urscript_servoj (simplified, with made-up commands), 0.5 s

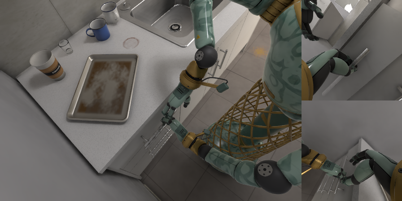R joints 116 21 60 111 -114 -50 81, 420 -15 938, 0 0 -100, 93 38 0, 52, tips 12 7 104, 18 71 105, 3 71 105. L joints 59 15 58 60 -94 47 -6, 462 -45 796, 48 -63 -61, -38 49 -79, 0, tips 13 -39 103, 18 -44 104, 4 -42 103. Torso joints 678. Camera 495 209 1442, 1 -49 -87, -97 20 -12
right: servoj([2.0298, 0.3631, 1.0447, 1.9379, -1.9854, -0.8704, 1.4113])
right: rq_move(91)
right: set_thumb([0.012, 0.007, 0.104])
right: set_index([0.018, 0.071, 0.105])
right: set_middle([0.003, 0.071, 0.105])
left: servoj([1.0277, 0.2683, 1.0208, 1.0475, -1.6362, 0.8238, -0.1084])
left: rq_move(255)
left: set_thumb([0.013, -0.039, 0.103])
left: set_index([0.018, -0.044, 0.104])
left: set_middle([0.004, -0.042, 0.103])
set_torso([0.678])

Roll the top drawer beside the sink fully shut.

right: servoj([2.0298, 0.3652, 1.0445, 1.9386, -1.9858, -0.8688, 1.4103])
right: rq_move(93)
right: set_thumb([0.013, 0.007, 0.104])
right: set_index([0.018, 0.071, 0.106])
left: servoj([1.0102, 0.0862, 0.9944, 0.7706, -1.6597, 0.8045, 0.0452])
left: rq_move(254)
left: set_thumb([0.017, -0.061, 0.091])
left: set_index([0.016, -0.026, 0.094])
left: set_middle([0.004, -0.037, 0.100])
